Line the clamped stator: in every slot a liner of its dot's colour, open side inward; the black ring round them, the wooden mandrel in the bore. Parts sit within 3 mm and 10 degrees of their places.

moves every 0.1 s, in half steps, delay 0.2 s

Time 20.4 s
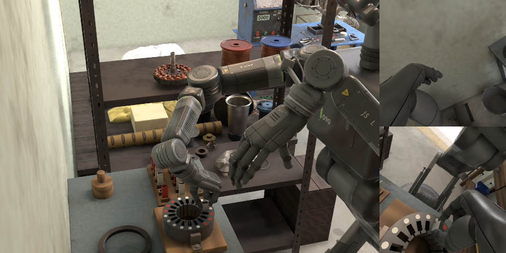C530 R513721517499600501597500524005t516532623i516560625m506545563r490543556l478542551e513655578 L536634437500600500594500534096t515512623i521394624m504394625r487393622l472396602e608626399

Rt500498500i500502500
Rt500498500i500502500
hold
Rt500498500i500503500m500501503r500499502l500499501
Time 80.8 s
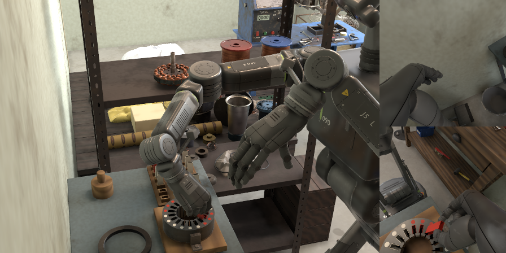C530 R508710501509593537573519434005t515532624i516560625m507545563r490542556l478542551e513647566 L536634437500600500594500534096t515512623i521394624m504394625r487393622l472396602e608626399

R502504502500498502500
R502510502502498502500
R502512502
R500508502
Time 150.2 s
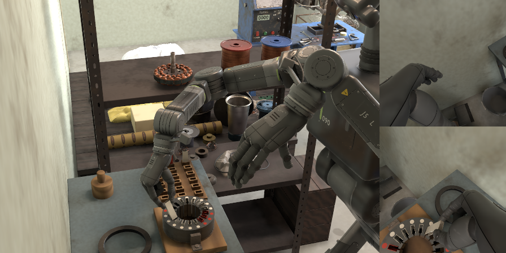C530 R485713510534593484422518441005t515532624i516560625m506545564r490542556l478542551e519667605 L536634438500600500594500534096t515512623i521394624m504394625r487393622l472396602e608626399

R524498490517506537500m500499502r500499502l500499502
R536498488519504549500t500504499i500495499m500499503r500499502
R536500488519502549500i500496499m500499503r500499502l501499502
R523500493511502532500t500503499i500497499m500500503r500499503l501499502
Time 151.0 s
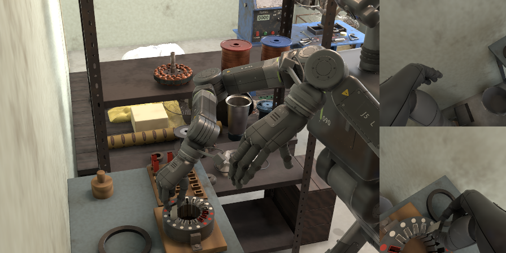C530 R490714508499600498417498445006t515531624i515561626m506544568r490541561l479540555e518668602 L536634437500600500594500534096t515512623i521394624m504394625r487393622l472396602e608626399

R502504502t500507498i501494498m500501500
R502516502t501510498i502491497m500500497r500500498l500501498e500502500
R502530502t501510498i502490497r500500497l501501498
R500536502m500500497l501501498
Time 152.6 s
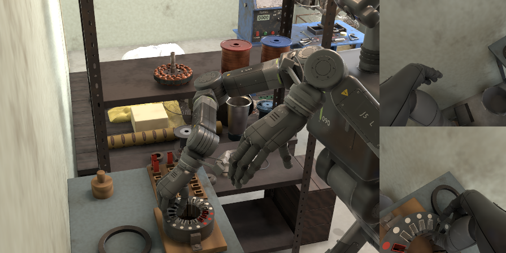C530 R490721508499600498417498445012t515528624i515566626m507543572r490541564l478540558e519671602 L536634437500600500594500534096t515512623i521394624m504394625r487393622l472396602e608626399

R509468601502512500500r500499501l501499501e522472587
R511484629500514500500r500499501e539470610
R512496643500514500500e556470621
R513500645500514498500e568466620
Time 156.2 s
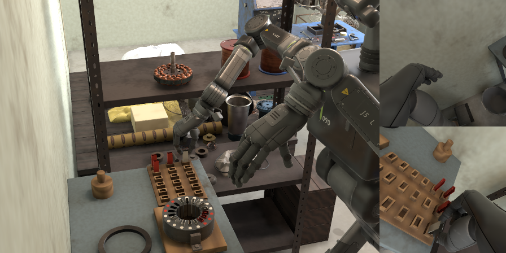C530 R497728598500600500403499475005t515532624i516561625m506543573r490540565l479539559e564641658 L536634438500600500594500534096t515512623i521394624m504394625r487393622l472396602e608626399

R500496500m500500497r500500497l501501498
R500484500m500500497l500500498
R500468498t500508498m500500497r500500497l500500498
R502440498
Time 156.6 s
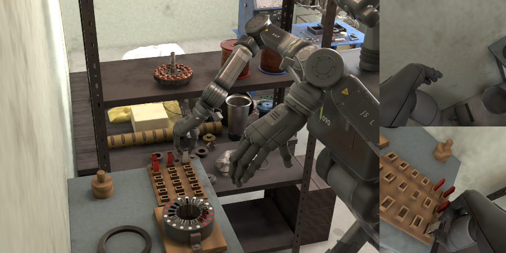C530 R497728598500600500403499475004t515533624i516560625m506543569r490540561l479540555e564641658 L536634438500600500594500534096t515512623i521394624m504394625r487393622l472396602e608626399

R501418494500500498500m500500497r500501497l500501498
R496404474497500495500
R491406443492500492500
R486436403489498488500m500501498r500501499l500501498
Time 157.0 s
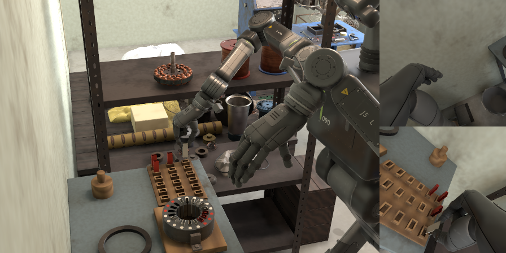C530 R497718597500600500403500475004t515533624i516560625m506544566r490540558l478540553e568638659 L536634438500600500594500534096t515512623i521394624m504394625r487393622l472396602e608626399

R479474373489498486500
R475496356487498487500e386566440
R475500354487498487500r500501499e387560425
R477498355487498489500e395552417
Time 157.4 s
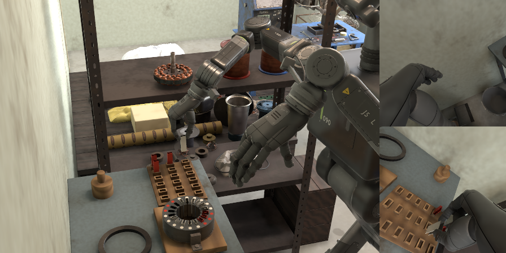C530 R495705581507600493404505474005t515533624i516560625m506544563r490542557l478542551e558644656 L536634438500600500594500534096t515512623i521394624m504394625r487393622l472396602e608626399

R482500358489498488500
R481498365489500488500
R482498375490500490500
R485498389490500492500
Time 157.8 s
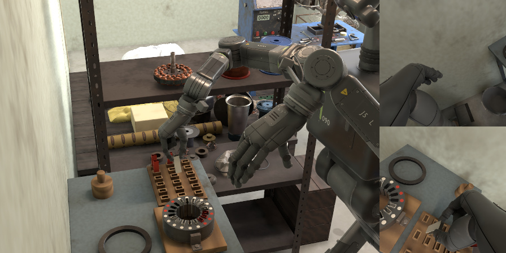C530 R490705552516598485405511472005t515533624i516560625m506545563r490542556l478542550e537655639 L536634438500600500594500534096t515512623i521394624m504394625r487393622l472396602e608626399

R488500402490498492500
R490504418490498492500
R491510432492500494500e475512444
R492516448495500497500
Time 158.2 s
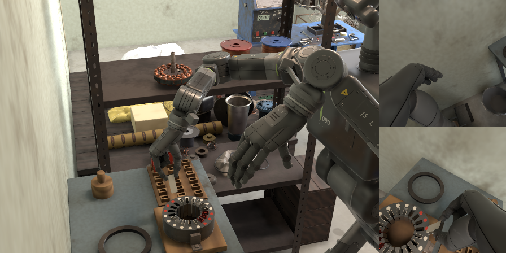C530 R487705528523595479406516471005t515533624i516560625m506545563r490542556l478542550e524661621 L536634438500600500594500534096t515512623i521394624m504394625r487393622l472396602e608626399

R495520462495500497500
R497520478
R499514488
R501506496
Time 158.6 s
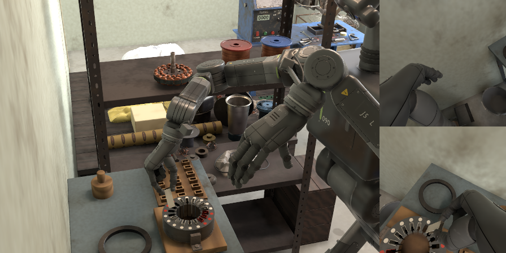C530 R485708516527593475407519469005t515533624i516560625m506545563r490542556l478542550e520664612 L536634438500600500594500534096t515512623i521394624m504394625r487393622l472396602e608626399

hold
hold
hold
hold
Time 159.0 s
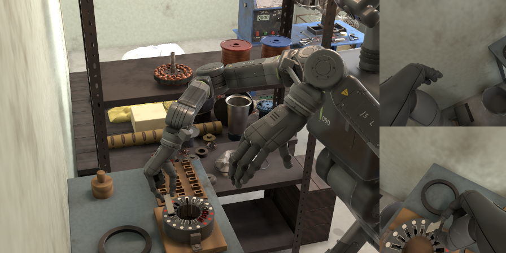C530 R485710515527593474407519469005t515533624i516560625m506545563r490542556l478542550e520665610 L536634438500600500594500534096t515512623i521394624m504394625r487393622l472396602e608626399

hold
R503498503
R503498505
hold
hold
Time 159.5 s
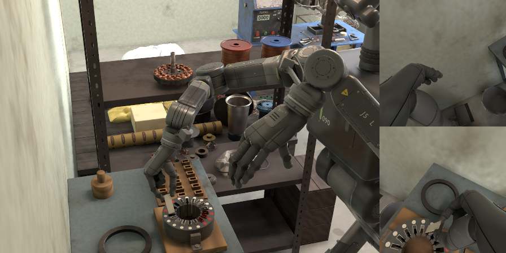C530 R485710515527593474407519469005t515533624i516560625m506545563r490542556l478542550e520665610 L536634438500600500594500534096t515512623i521394624m504394625r487393622l472396602e608626399

hold
R502506500502500498500
R502512500
R502512500502498498500
R500506502
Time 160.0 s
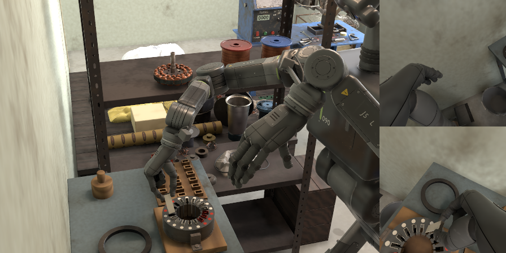C530 R485711515528593475407520469005t515533624i516560625m506545563r490542556l478542550e520666611 L536634438500600500594500534096t515512623i521394624m504394625r487393622l472396602e608626399

R499504504
R497502505
R495502505502500502500
R496500501507500503500
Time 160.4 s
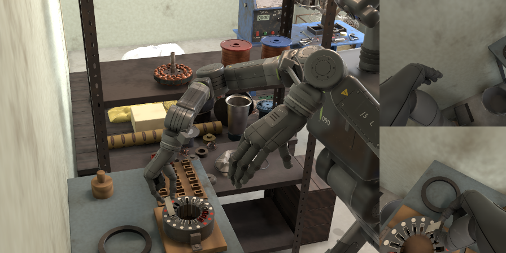C530 R485713515529593475407521469005t515533624i516560625m506545563r490542556l478542550e521666610 L536634438500600500594500534096t515512623i521394624m504394625r487393622l472396602e608626399

R508500492518504516500
R521498483528506531500
R531498474534504540500
R530500477533504538500
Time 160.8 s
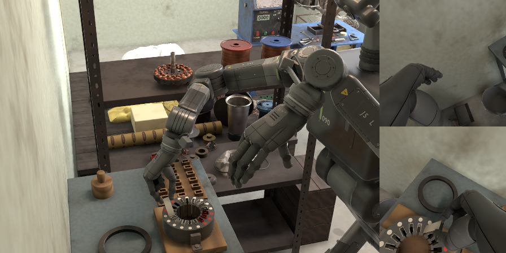C530 R485714515522596483406517472005t515533624i516560625m506545563r490542556l478542550e520666608 L536634438500600500594500534096t515512623i521394624m504394625r487393622l472396602e608626399

R519500485522502526500
hold
R500498502
R501498504500500500500
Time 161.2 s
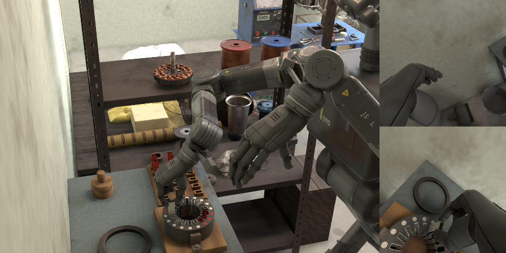C530 R488714512501600501403501475005t515533624i516560625m506545563r490542556l478542550e517666598 L536634437500600500594500534096t515512623i521394624m504394625r487393622l472396602e608626399

hold
R502504502
R502516500t502508498r499501500e500502498
R502530502e502506500
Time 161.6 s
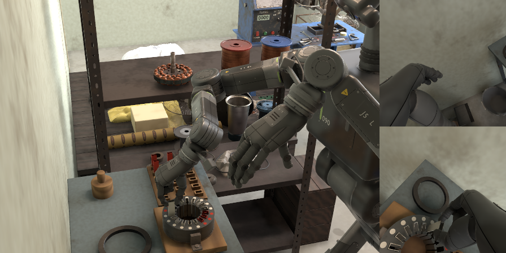C530 R488714512501600501403501475005t515533624i516560625m506545563r490542556l478542550e517666597 L536634438500600500594500534096t515512623i521394624m504394625r487393622l472396602e608626399

R500534502
R501530504t500504499i500496499
R502522502t499500500i500499500r501500500
R502510502t499499500i500501500
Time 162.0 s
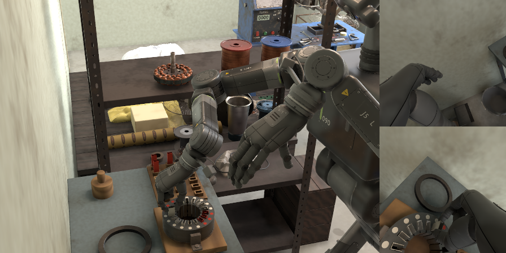C530 R488720512501600501403501475005t516533624i516560625m506545563r489543556l478542550e517667597 L536634437500600500594500534096t515512623i521394624m504394625r487393622l472396602e608626399

Rt500498500i500502500
R500498502t500498500i500502500
Rt500497500i500503500
Ri500503500m500500502r500498502l500499502
